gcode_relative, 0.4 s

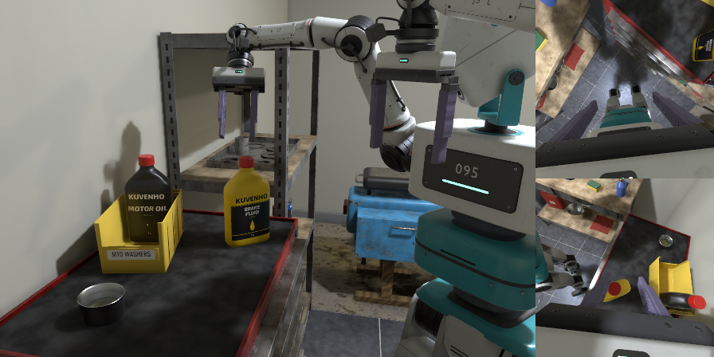R 436 -420 292, 29 43 -85, 85 -53 2, 61. L 304 -27 312, 0 0 -100, 0 -100 0, 128. Camera 898 460 473, -51 -81 -29, -85 53 0

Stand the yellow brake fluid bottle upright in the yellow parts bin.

T1 G91 G1 X-6.0 Y-7.2 Z-7.3 A-1.3 B0.9 C8.8 S61.5
